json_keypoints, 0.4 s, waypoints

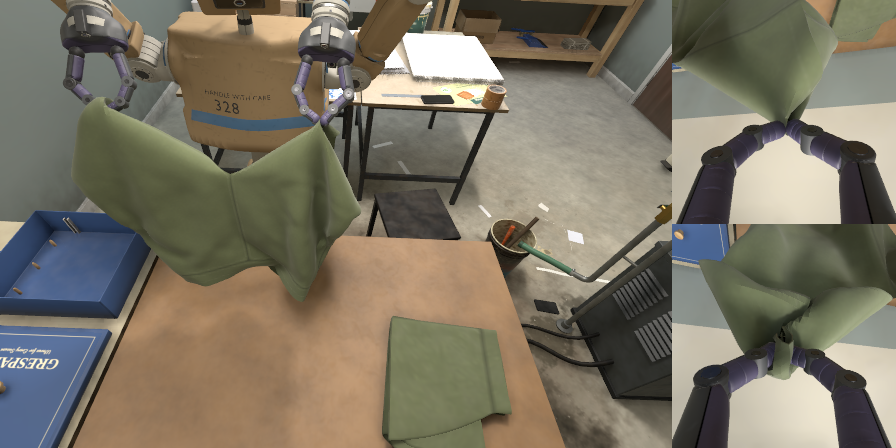R 448 -139 1329, 68 14 -72, -20 98 0, 0, tips 0 -10 145, 0 6 142. L 447 207 1331, 70 -7 -71, 10 99 0, 0, tips 0 10 143, 0 -6 143. Base. Camera 936 232 1630, -66 2 -75, -2 100 4
{"right": {"points": [365.7, -156.6, 1415.4, 449.6, -149.2, 1329.5, 445.5, -129.6, 1329.5], "thumb": [0.0, -10.5, 144.7], "index": [0.0, 5.6, 142.3]}, "left": {"points": [363.7, 216.1, 1416.7, 448.2, 217.3, 1330.9, 446.1, 197.4, 1330.9], "thumb": [0.0, 9.8, 143.5], "index": [0.0, -6.0, 142.5]}, "base": [0.0, 0.0, 0.000]}

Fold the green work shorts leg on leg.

{"right": {"points": [328.2, -154.9, 1410.4, 397.1, -150.5, 1311.7, 393.0, -130.9, 1311.8], "thumb": [0.0, 13.3, 131.4], "index": [0.0, -21.5, 125.6]}, "left": {"points": [324.3, 207.3, 1410.5, 394.3, 210.6, 1312.6, 392.2, 190.4, 1312.5], "thumb": [0.0, -11.0, 132.0], "index": [0.0, 22.0, 125.2]}, "base": [0.1, 0.2, 0.000]}
